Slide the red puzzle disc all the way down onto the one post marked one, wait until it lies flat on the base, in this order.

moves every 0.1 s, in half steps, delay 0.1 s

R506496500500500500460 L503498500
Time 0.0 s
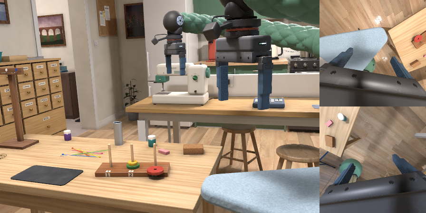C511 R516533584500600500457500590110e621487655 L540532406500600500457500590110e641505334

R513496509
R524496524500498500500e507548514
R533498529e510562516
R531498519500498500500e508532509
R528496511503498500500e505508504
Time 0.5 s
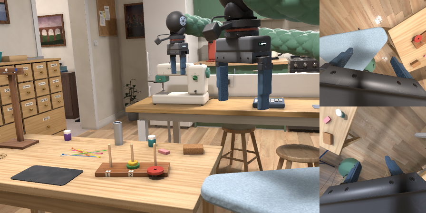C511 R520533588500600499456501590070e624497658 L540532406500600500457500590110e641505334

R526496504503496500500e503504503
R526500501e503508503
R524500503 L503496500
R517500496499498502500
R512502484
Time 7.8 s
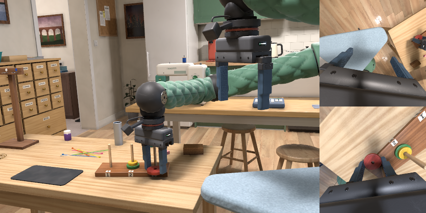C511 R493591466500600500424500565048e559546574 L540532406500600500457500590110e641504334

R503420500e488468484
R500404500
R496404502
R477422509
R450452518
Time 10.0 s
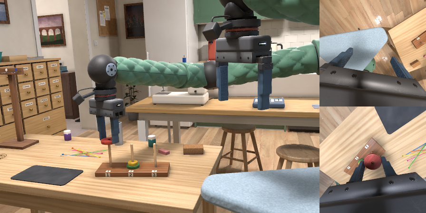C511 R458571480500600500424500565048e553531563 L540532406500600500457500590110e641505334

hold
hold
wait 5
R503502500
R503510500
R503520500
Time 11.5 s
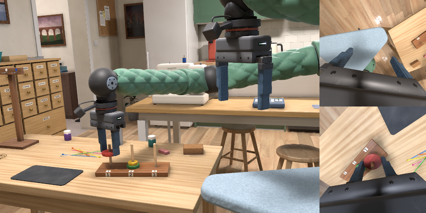C511 R458583479500600500424500565048e554537563 L540532406500600500457500590110e641505334

R504532498e500514476
R504516498
R503502500
hold
hold
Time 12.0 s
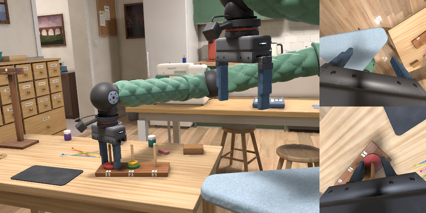C511 R458591479500600500424500565048e555540563 L540532406500600500457500590110e641504334

R503498500500500500517
hold
hold
hold
R503492500
R503480500
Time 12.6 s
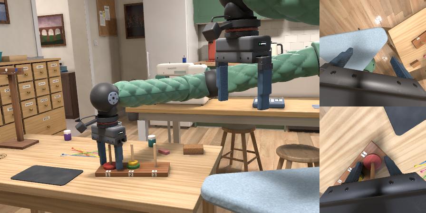C511 R458592479500600500424500565065e555540563 L540532406500600500457500590110e641505334

R504464498
R503440497
R503420500
R503406500
R506406502e493460481
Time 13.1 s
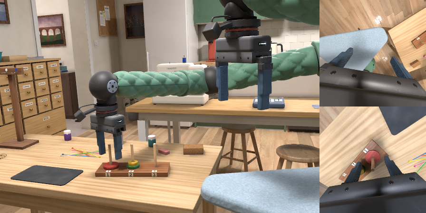C511 R458579479500600500424500565065e554534563 L540532406500600500457500590110e641505334

R514414512
R520430523
R521450521
R518468516
R511484509
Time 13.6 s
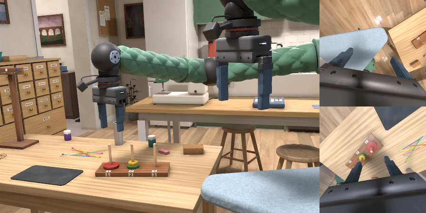C511 R461561483500600500424500565065e554528569 L540532406500600500457500590110e641504334

R506492502
hold
hold
hold
hold
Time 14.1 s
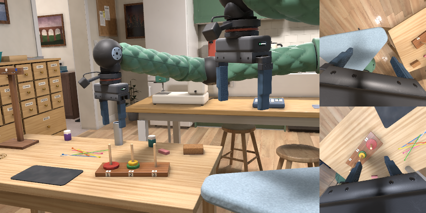C511 R462560484500600500424500565065e554527569 L540532406500600500457500590110e641504334

hold
hold
hold
hold
hold
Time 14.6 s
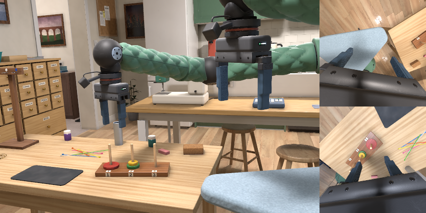C511 R462560484500600500424500565065e554527569 L540532406500600500457500590110e641504334

hold
hold
hold
hold
hold
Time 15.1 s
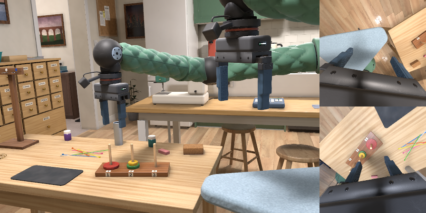C511 R462560484500600500424500565065e554527569 L540532406500600500457500590110e641504334

hold
hold
hold
hold
hold
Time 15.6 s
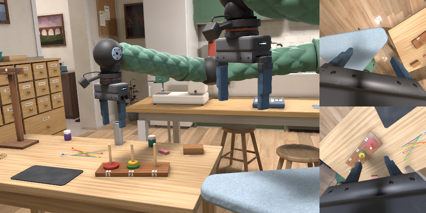C511 R462560484500600500424500565065e554527569 L540532406500600500457500590110e641504334

done
